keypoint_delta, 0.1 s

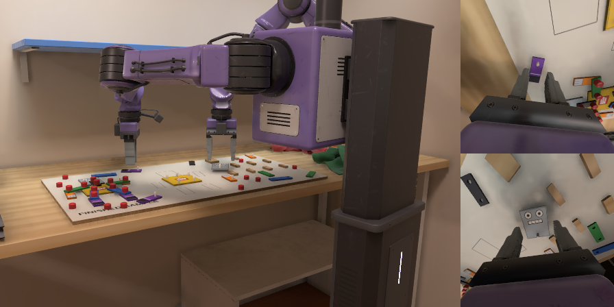R -26 267 1297, 0 100 0, 100 0 1, 64. L -307 275 1256, 0 100 0, 12 0 -99, 34. Base. Camera 321, 0 19 98, 100 -1 0

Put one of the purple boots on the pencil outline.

R500500500 L499503501501501500501501500
